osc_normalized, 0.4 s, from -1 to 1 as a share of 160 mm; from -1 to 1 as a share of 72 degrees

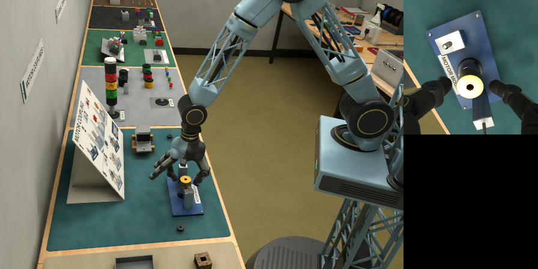R 588 186 85, -1 0 -100, 100 6 -1, 56, tips 0 -41 176, 30 113 167, 0 39 178, -30 115 165. Camera 350 1156 930, 17 -82 -55, -96 -27 10

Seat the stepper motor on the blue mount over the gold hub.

[0.230, -0.204, 0.368, 0.006, 0.000, 0.223, -0.04, 0.000, -0.031, 0.000, 0.000, 0.041, -0.037, 0.000, 0.037, 0.000, 0.000, 0.021, -0.016]
